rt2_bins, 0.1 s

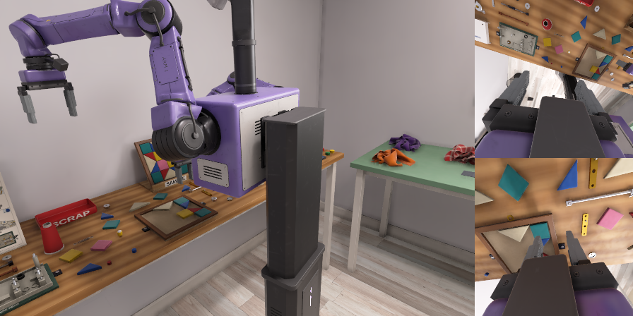R 439 -72 98, 1 0 -100, -14 -99 0, 48. L 450 364 450, 0 0 -100, 0 -100 0, 94. Base. Camera -447 678 577, 59 -74 -33, -79 -61 -5

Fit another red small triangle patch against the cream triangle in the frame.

0 130 109 129 128 128 128 124 128 128 128 128 128 128 0 128 128 128
